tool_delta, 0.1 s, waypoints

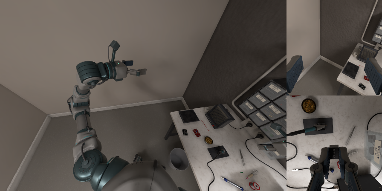R 652 576 123, 11 96 24, 98 -14 14, 15. L -22 262 405, 77 26 58, 61 -7 -79, 96. Base. Camera 906, 0 76 65, 100 0 0

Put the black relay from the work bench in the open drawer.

R483578505498500498497 L500500500 B500499500
